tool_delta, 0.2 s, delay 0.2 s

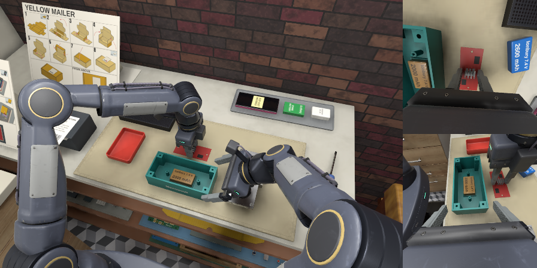R 6 673 366, -68 69 23, 32 0 95, 110. L -59 717 503, 0 100 0, 32 0 95, 36. Base. Camera 1542, -3 79 61, 100 4 0

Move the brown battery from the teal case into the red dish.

L500499468 B500500500
